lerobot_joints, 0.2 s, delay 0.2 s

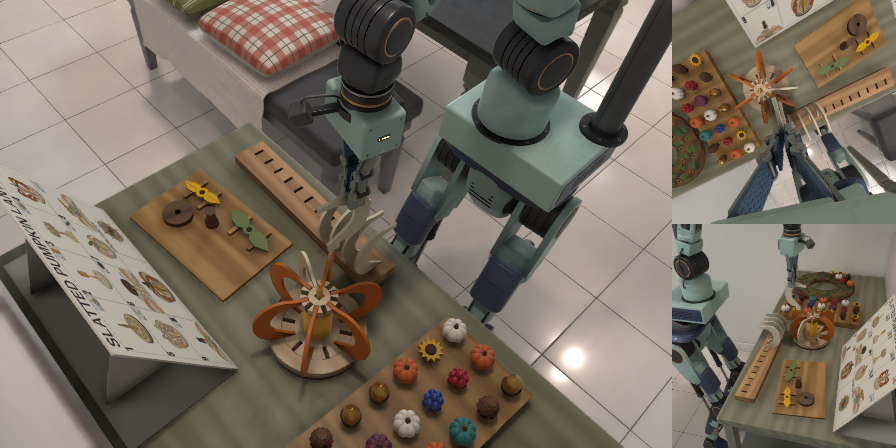R joints 14 10 16 104 -3 66 16, 458 -1 288, 0 0 -100, -24 -97 0, 4. Torso joints 406. Base. Camera 888 368 939, -45 -42 -79, -73 68 6
{"j1.pos": 14.1, "j2.pos": 10.1, "j3.pos": 15.8, "j4.pos": 104.5, "j5.pos": -3.0, "j6.pos": 65.7, "j7.pos": 16.4, "grip.pos": 3, "t1.pos": 406.2, "forward.pos": 0.0, "left.pos": 0.0, "turn_left.pos": 0.0}

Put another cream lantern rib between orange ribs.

{"j1.pos": 16.9, "j2.pos": 14.0, "j3.pos": 21.7, "j4.pos": 107.3, "j5.pos": -5.6, "j6.pos": 59.5, "j7.pos": 5.3, "grip.pos": 0, "t1.pos": 406.0, "forward.pos": 0.0, "left.pos": 0.0, "turn_left.pos": 0.0}
